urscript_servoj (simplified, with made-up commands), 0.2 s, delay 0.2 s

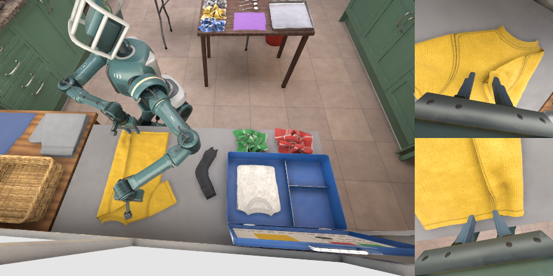R joints 86 -18 -91 97 87 -88 68, 218 175 825, -4 4 -100, 74 -67 -6, 40. L joints 86 93 -88 97 -81 77 51, 391 505 837, 18 -16 -97, 73 -64 24, 39. Torso joints 276. Base. Camera 177 865 1725, -25 -39 -89, -78 62 -5
right: servoj([1.5013, -0.3187, -1.5871, 1.6979, 1.5220, -1.5301, 1.1868])
right: rq_move(163)
left: servoj([1.5035, 1.6242, -1.5435, 1.6936, -1.4173, 1.3389, 0.8958])
left: rq_move(163)
set_torso([0.276])
set_base([0.000, 0.000, 0.0000])

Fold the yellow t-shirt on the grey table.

right: servoj([1.5328, -0.2608, -1.5144, 1.7223, 1.5649, -1.5956, 1.1524])
right: rq_move(156)
left: servoj([1.6152, 1.3806, -1.4838, 1.4989, -1.5039, 1.6073, 0.9678])
left: rq_move(156)
set_torso([0.280])
set_base([0.000, 0.000, 0.0001])
